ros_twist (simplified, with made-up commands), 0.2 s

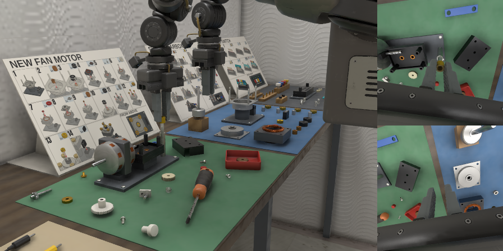R 511 -255 152, 0 0 -100, -4 -100 0, 19. L 549 -59 114, -1 0 -100, -37 -93 0, 15. Base. Camera 57 739 345, 45 -85 -26, -89 -46 -1

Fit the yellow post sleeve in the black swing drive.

right_twist: {linear: {x: 0.000, y: 0.000, z: 0.000}, angular: {x: 0.00, y: 0.00, z: 0.00}}
right_gripper: {position: 0.019}
left_twist: {linear: {x: 0.001, y: -0.004, z: -0.025}, angular: {x: 0.00, y: 0.00, z: 0.00}}
left_gripper: {position: 0.000}
cmd_vel: {linear: {x: 0.000, y: 0.000}, angular: {z: 0.00}}
